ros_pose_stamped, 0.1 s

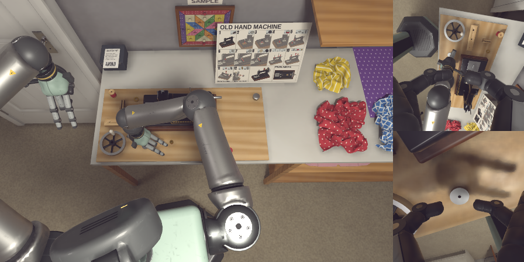R 486 43 44, 0 0 -100, -49 -87 0, 41, tips 0 -30 129, 23 99 133, 0 28 131, -23 101 131. L 545 197 438, -1 1 -100, 100 -9 -1, 16, tips 0 17 129, 23 -103 129, 0 -16 130, -23 -102 129. Base. Camera 88 -142 1199, 34 -5 -94, -17 -99 -1
right_pose: {position: {x: 0.4864, y: 0.0429, z: 0.0440}, orientation: {x: -0.968, y: 0.251, z: -0.001, w: 0.001}}
right_gripper: {position: 0.0410}
right_thumb: {thumb_x: 0.0000, thumb_y: -0.0303, thumb_z: 0.1287}
right_index: {index_x: 0.0230, index_y: 0.0987, index_z: 0.1326}
right_middle: {middle_x: 0.0000, middle_y: 0.0284, middle_z: 0.1308}
right_ring: {ring_x: -0.0230, ring_y: 0.1007, ring_z: 0.1309}
left_pose: {position: {x: 0.5445, y: 0.1970, z: 0.4376}, orientation: {x: -0.740, y: -0.673, z: 0.001, w: 0.004}}
left_gripper: {position: 0.0155}
left_thumb: {thumb_x: 0.0000, thumb_y: 0.0175, thumb_z: 0.1285}
left_index: {index_x: 0.0230, index_y: -0.1027, index_z: 0.1292}
left_middle: {middle_x: 0.0000, middle_y: -0.0157, middle_z: 0.1302}
left_ring: {ring_x: -0.0230, ring_y: -0.1023, ring_z: 0.1291}
base: {forward: 0.0000, left: 0.0000, turn_left: 0.000}

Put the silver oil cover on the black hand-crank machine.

right_pose: {position: {x: 0.4853, y: 0.0431, z: 0.0421}, orientation: {x: -0.968, y: 0.251, z: -0.001, w: 0.001}}
right_gripper: {position: 0.0413}
right_thumb: {thumb_x: 0.0000, thumb_y: -0.0305, thumb_z: 0.1287}
right_index: {index_x: 0.0230, index_y: 0.1029, index_z: 0.1286}
right_middle: {middle_x: 0.0000, middle_y: 0.0289, middle_z: 0.1305}
right_ring: {ring_x: -0.0230, ring_y: 0.1031, ring_z: 0.1286}
left_pose: {position: {x: 0.5446, y: 0.1972, z: 0.4377}, orientation: {x: -0.740, y: -0.673, z: 0.001, w: 0.004}}
left_gripper: {position: 0.0161}
left_thumb: {thumb_x: 0.0000, thumb_y: 0.0178, thumb_z: 0.1286}
left_index: {index_x: 0.0230, index_y: -0.1018, index_z: 0.1292}
left_middle: {middle_x: 0.0000, middle_y: -0.0165, middle_z: 0.1302}
left_ring: {ring_x: -0.0230, ring_y: -0.1022, ring_z: 0.1292}
base: {forward: 0.0000, left: 0.0001, turn_left: 0.000}
